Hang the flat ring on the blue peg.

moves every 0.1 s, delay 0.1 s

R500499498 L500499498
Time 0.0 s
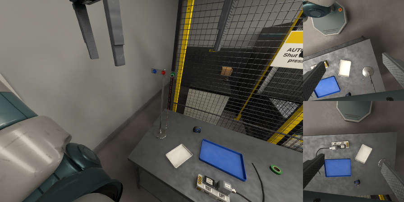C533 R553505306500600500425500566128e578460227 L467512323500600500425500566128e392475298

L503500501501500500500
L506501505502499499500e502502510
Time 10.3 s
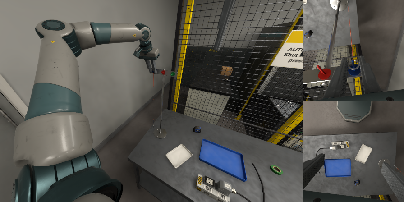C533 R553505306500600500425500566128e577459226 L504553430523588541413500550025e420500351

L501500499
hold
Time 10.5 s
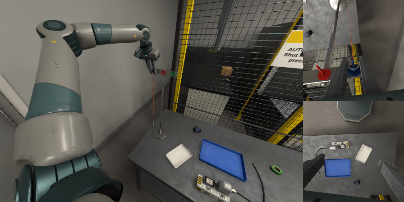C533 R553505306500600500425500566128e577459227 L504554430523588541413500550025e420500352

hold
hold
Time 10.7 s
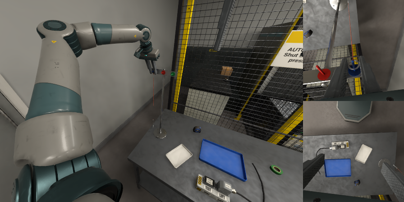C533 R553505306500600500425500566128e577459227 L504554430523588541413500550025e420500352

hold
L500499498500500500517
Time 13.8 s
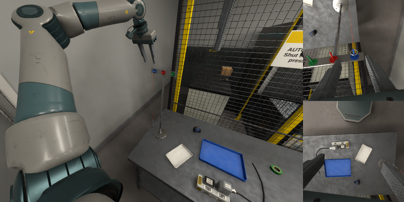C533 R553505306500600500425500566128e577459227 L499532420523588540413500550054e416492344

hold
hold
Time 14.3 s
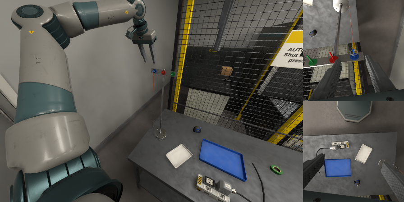C533 R553505306500600500425500566128e577459227 L499532420523588540413500550054e416492344

done
